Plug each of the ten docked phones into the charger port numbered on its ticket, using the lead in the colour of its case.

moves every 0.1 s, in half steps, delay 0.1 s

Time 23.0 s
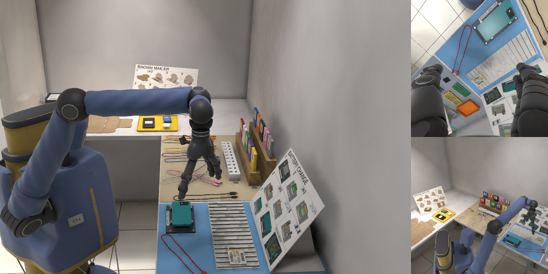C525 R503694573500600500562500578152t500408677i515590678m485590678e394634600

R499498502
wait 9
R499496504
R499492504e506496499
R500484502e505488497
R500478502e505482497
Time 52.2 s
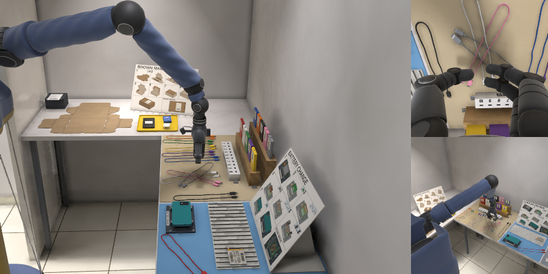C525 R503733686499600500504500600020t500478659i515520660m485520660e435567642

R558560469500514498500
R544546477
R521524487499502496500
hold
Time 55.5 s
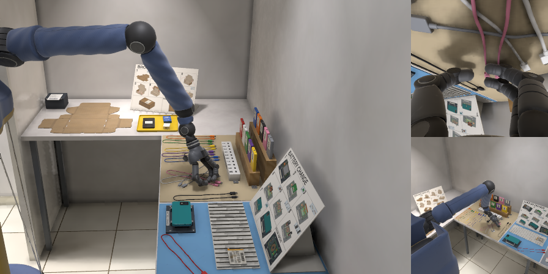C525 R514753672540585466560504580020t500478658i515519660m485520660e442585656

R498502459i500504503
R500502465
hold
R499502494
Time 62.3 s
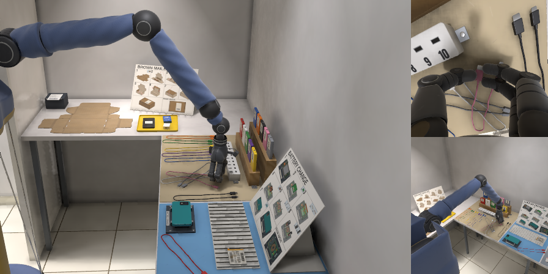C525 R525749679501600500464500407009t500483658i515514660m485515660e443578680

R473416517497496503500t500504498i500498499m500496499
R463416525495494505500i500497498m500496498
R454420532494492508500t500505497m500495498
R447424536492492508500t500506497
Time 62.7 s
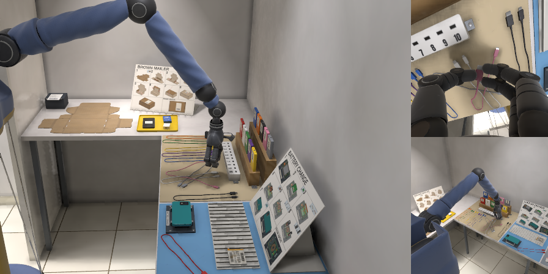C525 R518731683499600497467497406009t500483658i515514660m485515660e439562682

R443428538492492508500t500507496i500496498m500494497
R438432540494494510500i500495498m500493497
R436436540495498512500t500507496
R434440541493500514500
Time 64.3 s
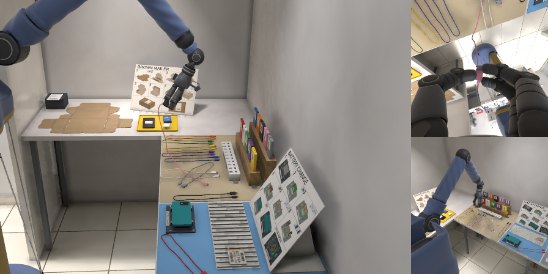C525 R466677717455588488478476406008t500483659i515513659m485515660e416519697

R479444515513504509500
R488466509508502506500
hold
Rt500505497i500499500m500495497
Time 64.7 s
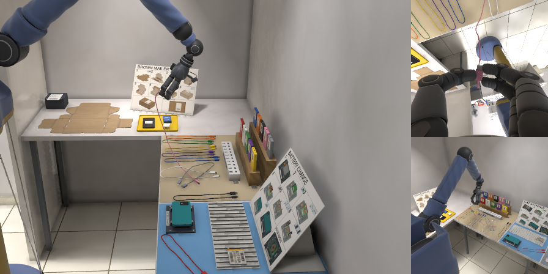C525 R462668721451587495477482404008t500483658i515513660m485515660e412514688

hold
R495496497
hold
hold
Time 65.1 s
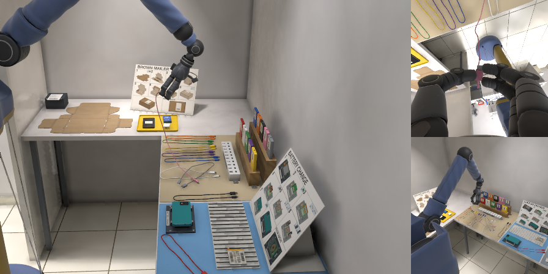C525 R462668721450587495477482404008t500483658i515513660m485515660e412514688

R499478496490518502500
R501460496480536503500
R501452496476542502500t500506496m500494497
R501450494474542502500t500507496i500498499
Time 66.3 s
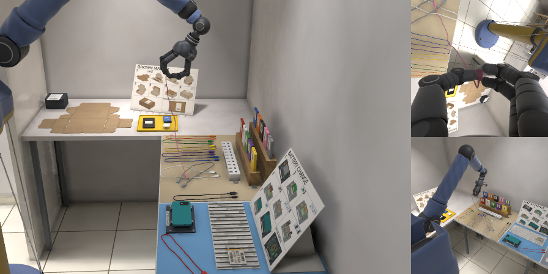C525 R466641716447585499421450464008t500484659i515514660m485515661e406507677

R521444476484534504500
R521444476486532503500
R521446476488530503500
R522448474490528502500
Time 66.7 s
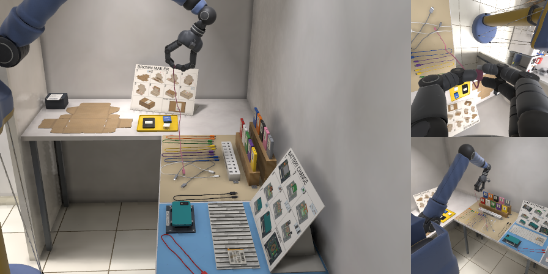C525 R473628711447584505415447496008t500484659i515514660m485515661e405505674

R522450474490524502500
R519456477492518502500t500506496i500497499
R509474487497510503500t500507495m500492496
Rt500506496m500493496
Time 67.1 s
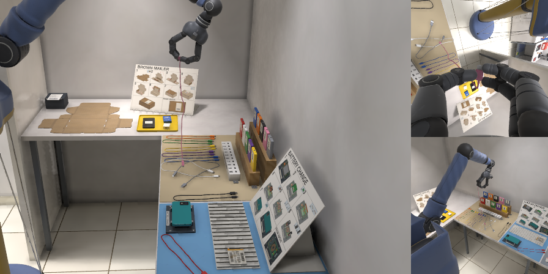C525 R478618706447584509417446513008t500484659i515514660m485515661e403504676

Rt500505496i500498499m500494496
hold
Rm500494497
hold
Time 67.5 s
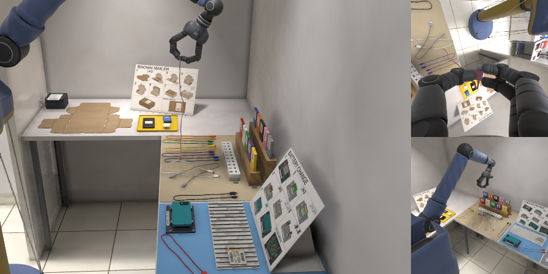C525 R478618706446584509417445513008t500484658i515513660m485515660e403504677

R495496495
R496496493
R496496493
hold
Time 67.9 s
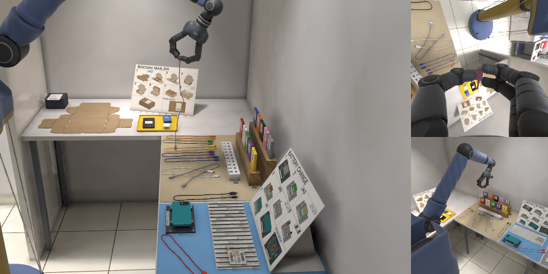C525 R478618705446584509417445513008t500484658i515513660m485515660e403504677

hold
hold
hold
hold
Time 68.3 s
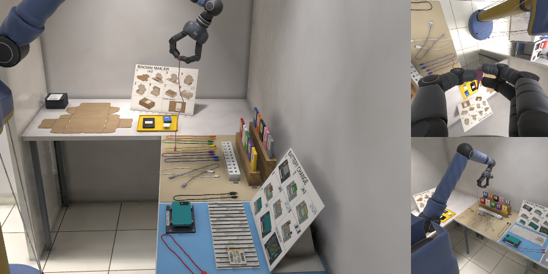C525 R478618705446584509417445513008t500484658i515513660m485515660e403504677

R496498499500500498500
hold
hold
hold
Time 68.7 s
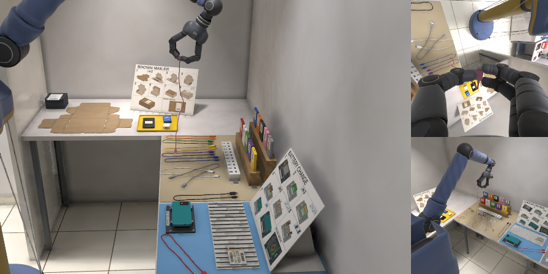C525 R478618705447584509417446513008t500484658i515513660m485515660e403504676

R498496499
hold
hold
hold
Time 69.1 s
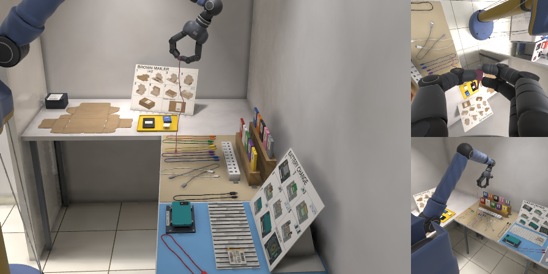C525 R478618705447584509417446513008t500484658i515513660m485515660e403504676

hold
hold
hold
hold
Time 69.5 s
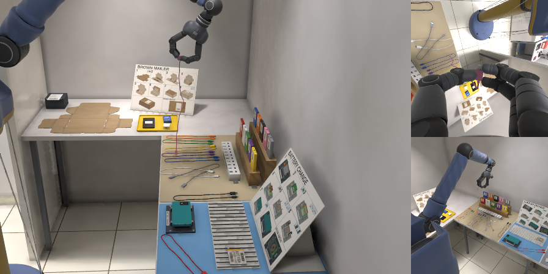C525 R478618705447584509417446513008t500484658i515513660m485515660e403504676

hold
hold
hold
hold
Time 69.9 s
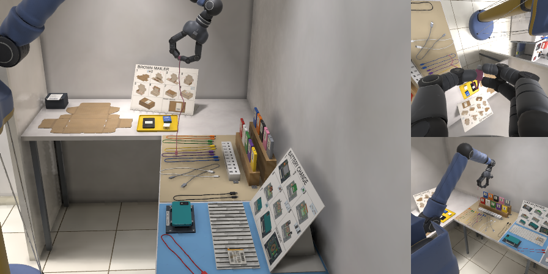C525 R478618705447584509417446513008t500484658i515513660m485515660e403504676

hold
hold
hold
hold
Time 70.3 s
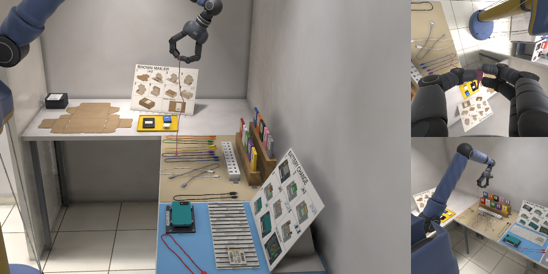C525 R478618705447584509417446513008t500484658i515513660m485515660e403504676

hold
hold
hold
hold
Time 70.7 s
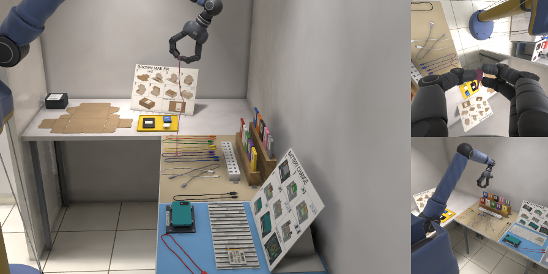C525 R478618705447584509417446513008t500484658i515513660m485515660e403504676

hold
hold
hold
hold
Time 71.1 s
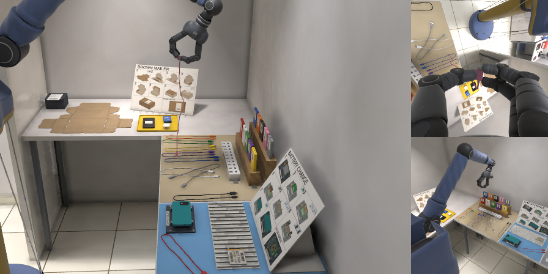C525 R478618705447584509417446513008t500484658i515513660m485515660e403504676

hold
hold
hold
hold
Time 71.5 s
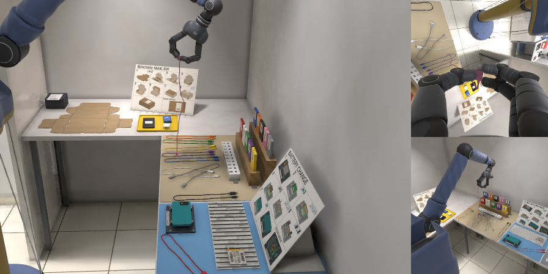C525 R478618705447584509417446513008t500484658i515513660m485515660e403504676

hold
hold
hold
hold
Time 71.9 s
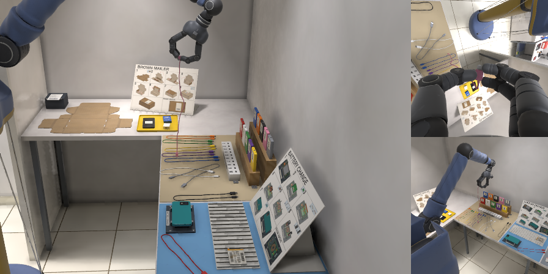C525 R478618705447584509417446513008t500484658i515513660m485515660e403504676

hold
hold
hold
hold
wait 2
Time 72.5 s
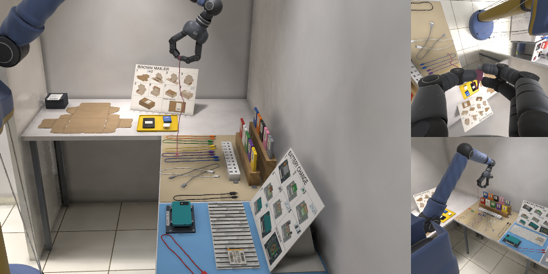C525 R478618705447584509417446513008t500484658i515513660m485515660e403504676

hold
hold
R508496490503490497500
R518496479509480494500
R528494473512472491500t500506496
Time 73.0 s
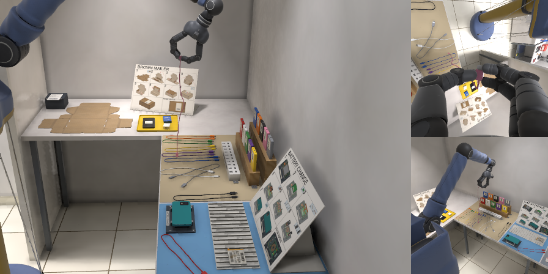C525 R479618704447585507416447508008t500484658i515513660m485515660e403504678

R537494466516464488500t500507496i500497499
R545494458518456488500m500493497
R554496452519448485500t500508495i500496498
R558496449519446485500
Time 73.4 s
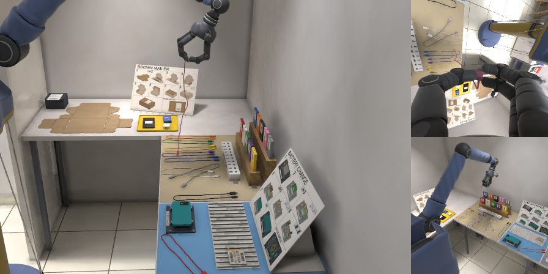C525 R489617697452588503414454477008t500484658i515514660m485515660e403504682

R558496449519446485500
R558496451519446485500
R558496451518446488500
R560498450516446488500
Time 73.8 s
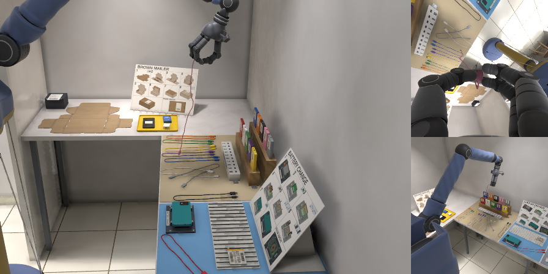C525 R503617687460592498429468437008t500484658i515514660m485515660e406507685

R560500452516446488500
R561502454514446488500
R561502454512448489500
R559504457512448489500
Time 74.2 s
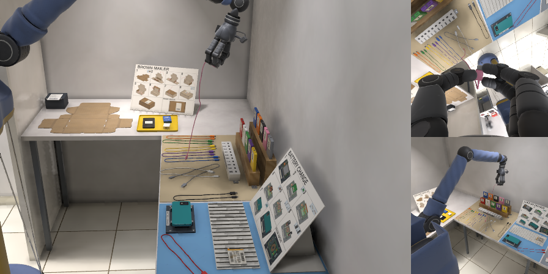C525 R516618678467594494455479413008t500484658i515514660m485515660e411512686

R559506457512450491500
R552506461508456492500
R543506467506464492500
R533504474505470495500
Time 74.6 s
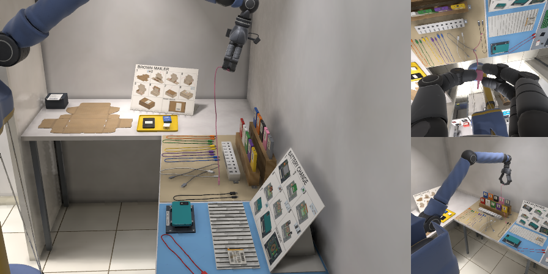C525 R531620668476597491492489401008t500484658i515514660m485515660e418520684

R526502479505478495500
R517502486503484495500
R512500489501488498500t500506496i500497498m500494497
R504498493t500505497i500498499m500495498
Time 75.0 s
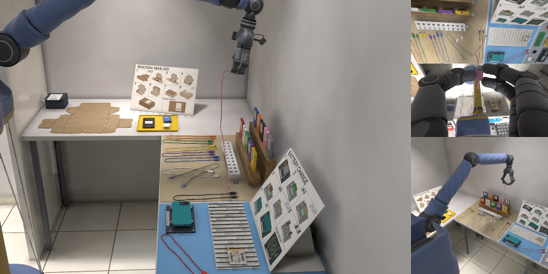C525 R537621665480597490507492401008t500484658i515514660m485515660e421525682

hold
hold
hold
hold
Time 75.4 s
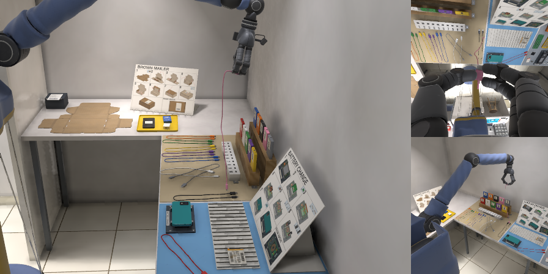C525 R537621664480597490509492401008t500484658i515514660m485515660e422526682

hold
hold
hold
R498498499500498500500
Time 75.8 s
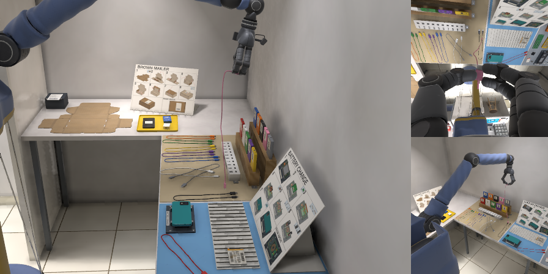C525 R537621664480597490509492401008t500484658i515514660m485515660e422526682

hold
hold
hold
hold
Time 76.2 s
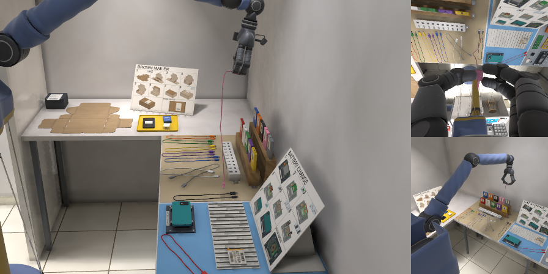C525 R538621664480597490510492401008t500484658i515514660m485515660e422526682

hold
hold
hold
hold
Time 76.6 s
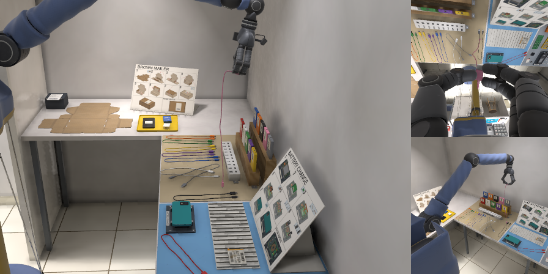C525 R538621664480597490510492401008t500484658i515514660m485515660e422526682

hold
hold
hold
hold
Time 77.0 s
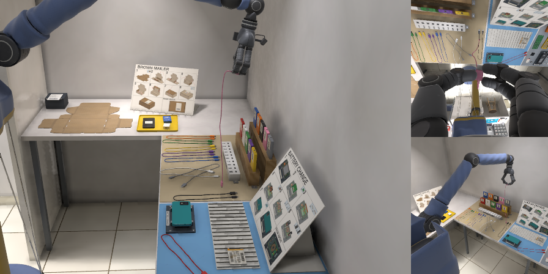C525 R538621664480597490510492401008t500484658i515514660m485515660e422526682

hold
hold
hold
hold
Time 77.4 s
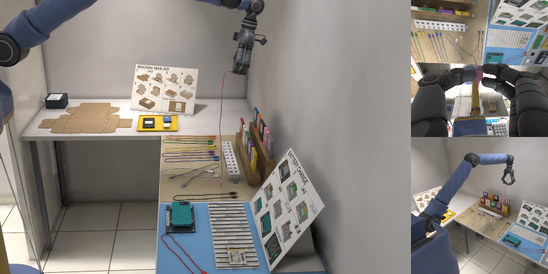C525 R538621664480597490510492401008t500484658i515514660m485515660e422526682

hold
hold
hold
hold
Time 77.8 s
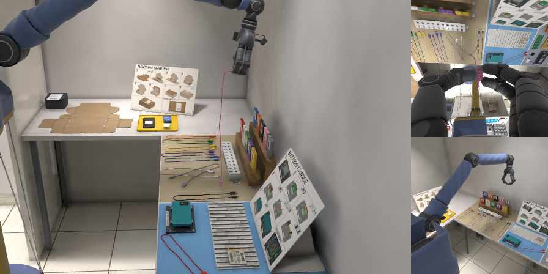C525 R538621664480597490510492401008t500484658i515514660m485515660e422526682

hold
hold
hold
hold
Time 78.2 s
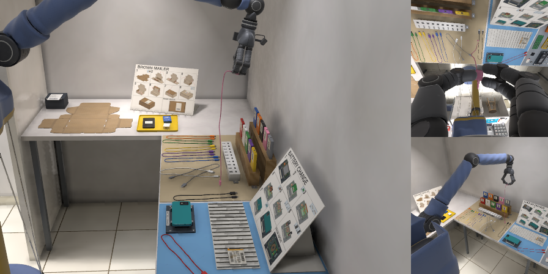C525 R538621664480597490510492401008t500484658i515514660m485515660e422526682

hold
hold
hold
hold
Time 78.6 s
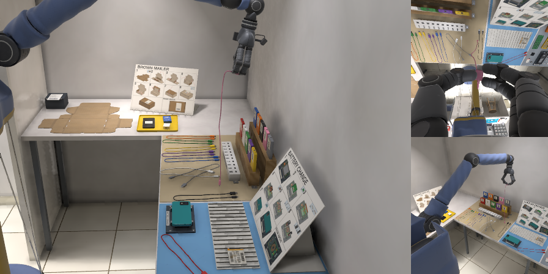C525 R538621664480597490510492401008t500484658i515514660m485515660e422526682

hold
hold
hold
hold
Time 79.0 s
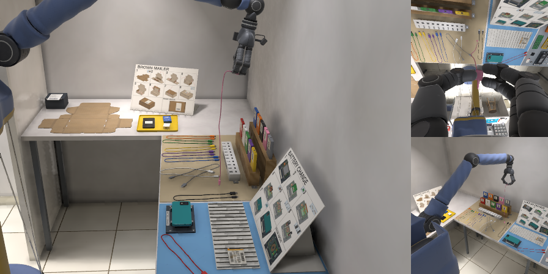C525 R538621664480597490510492401008t500484658i515514660m485515660e422526682

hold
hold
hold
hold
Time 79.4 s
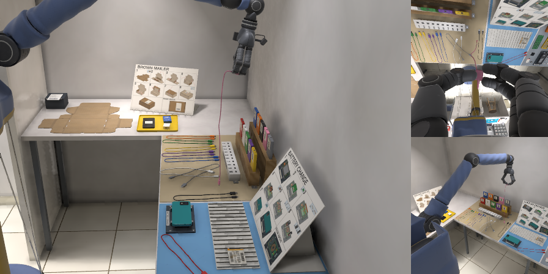C525 R538621664480597490510492401008t500484658i515514660m485515660e422526682

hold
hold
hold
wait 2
R494512501
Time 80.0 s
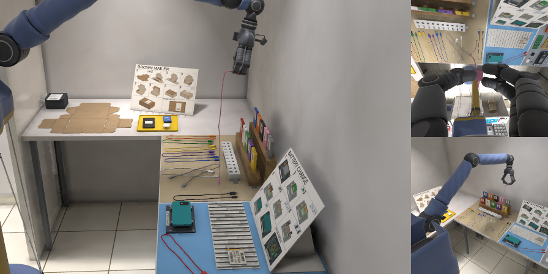C525 R538621664480597490510492401008t500484658i515514660m485515660e422526682

R491528506500498502500
R475538506
R457540500499500504500
R441534494t500506496m500494497
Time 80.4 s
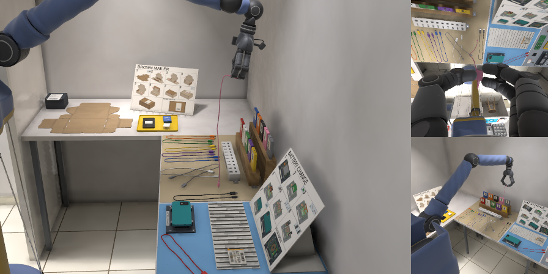C525 R535627665479597490511492401008t500484658i515514660m485515660e422526683

R434530489i500497499
R433528485t500507496m500493497
R437532485i500496498e492490502
R440540484t500508495m500492496e496494499
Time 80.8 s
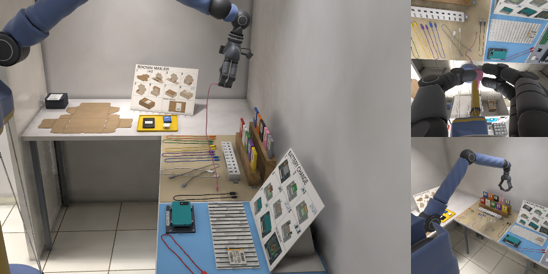C525 R522635663478597489510491401008t500484658i515514660m485515660e416518687

R445542485
R445544485
R445546487
R445546487
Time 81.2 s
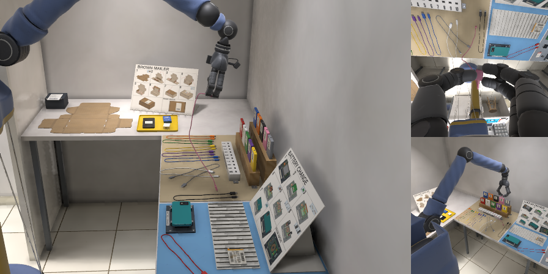C525 R512643660478597490510492401008t500484658i515514660m485515660e412514689

R446548488502502501500
R448550488
R450550488t500507496m500493497
R450550488
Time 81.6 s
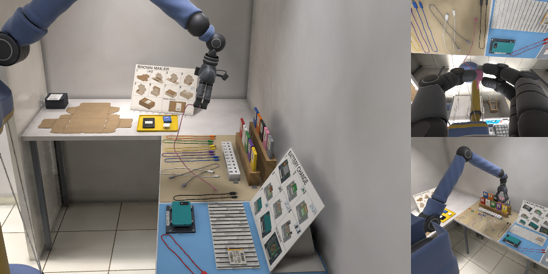C525 R499656657477597491510493401008t500484658i515514660m485515660e411513689

R448552490t500508495m500492496
R449552492502500500500t500506497i500498499m500494498
R451552491t500506496i500497499m500494497
R452552487502500500500
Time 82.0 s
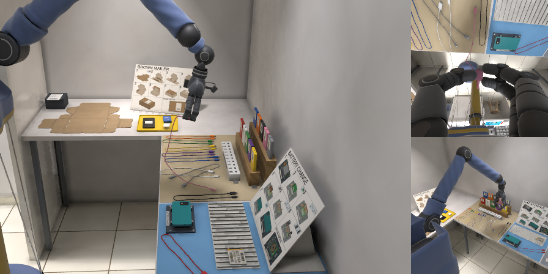C525 R490667655477597491509493401008t500484658i515513660m485515660e412514690

R450552488
R450550488502500500500
R449550486e519524485
R452554487501500496500
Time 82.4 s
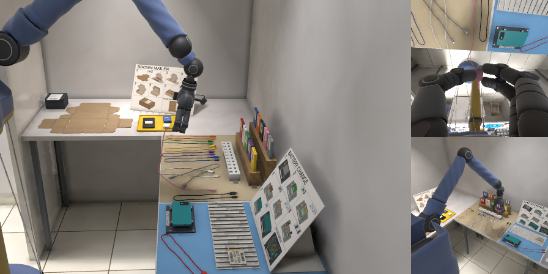C525 R478680652477597492509494401008t500484659i515513661m485515660e414516690

R455556492502500493500
R467554510502500493500
R487552530502500493500t500507496m500493497
R510546541501500494500t500506496
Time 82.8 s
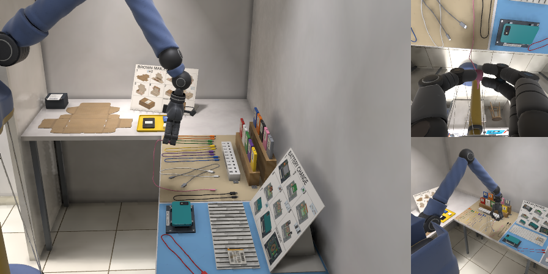C525 R470693652481598494509496401008t500484659i515513661m485515660e416519688

R529540544501500494500m500494498
R548530536
R558526525501500496500m500494497
R562526516
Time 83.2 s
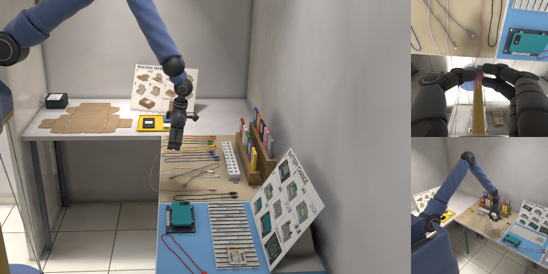C525 R476703660484599495509496401008t500484659i515513661m485515661e421525688

R560530510503500495500
R559534504502500493500t500507496m500493497
R556536501501500494500t500508495i500496498m500492496
R549534498501500494500
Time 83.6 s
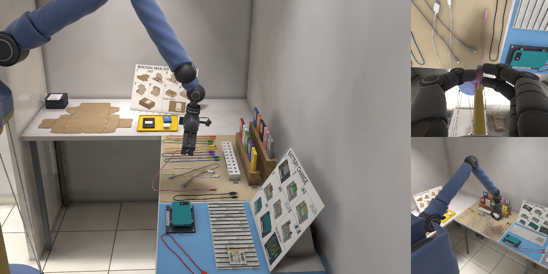C525 R490710663487599496509497400008t500484659i515513661m485515661e427535687

R540528496502500493500
R520516497
R503502497t500507496i500497498m500493497
hold
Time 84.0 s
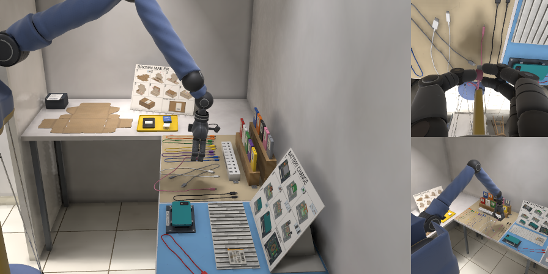C525 R499717664489599497509498400008t500484659i515513661m485515661e431543685

Rt500506497i500498499m500494497
hold
hold
hold
